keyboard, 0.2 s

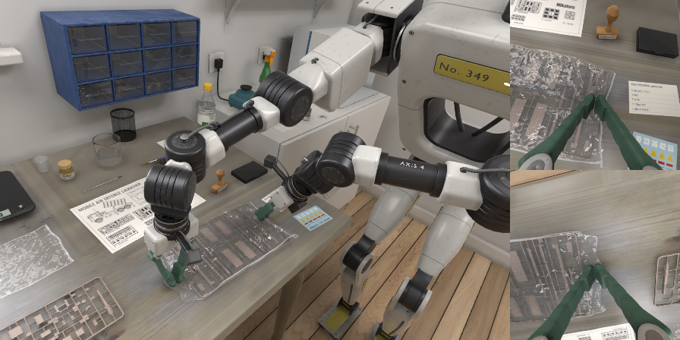R -107 617 475, 0 100 0, -71 0 -70, 0. L 93 595 690, -38 85 37, 69 0 73, 1. Camera 630, 7 55 83, 99 -12 0

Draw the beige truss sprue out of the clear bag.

L> x1
